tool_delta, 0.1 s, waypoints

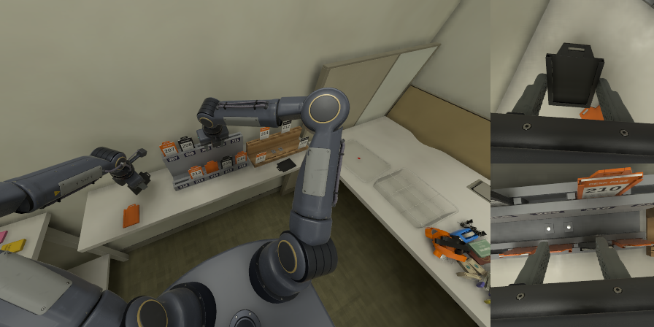R -133 503 501, -13 94 30, 92 0 40, 55. L -458 599 380, -17 95 25, 76 29 -58, 60. Base. Camera 684, 0 78 63, 100 0 0

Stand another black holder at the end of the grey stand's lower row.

R513559496500503500500 L514522486510514478494 B500500500
